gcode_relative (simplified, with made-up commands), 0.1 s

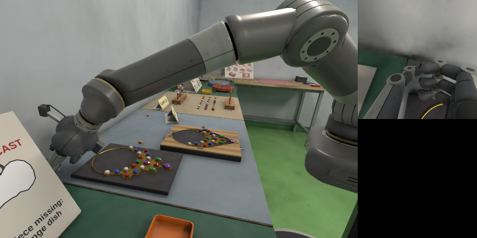R 737 531 831, 63 19 -76, 45 -88 14, 0, tips 0 1 176, 30 14 133, 0 15 132, -30 14 132. Base. Camera 217 746 1134, 50 -80 -33, -84 -54 5

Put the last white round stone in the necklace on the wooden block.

G91 G1 X-0.3 Y-4.4 Z0.0
